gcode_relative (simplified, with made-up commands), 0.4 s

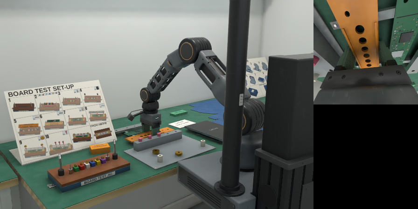R 550 107 824, 0 0 -100, 99 16 0, 59. Base. Camera -693 756 1322, 85 -47 -25, -48 -88 -1

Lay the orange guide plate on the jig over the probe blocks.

G91 G1 X0.1 Y0.1 Z3.2 A0.0 B0.0 C0.0 S45.3
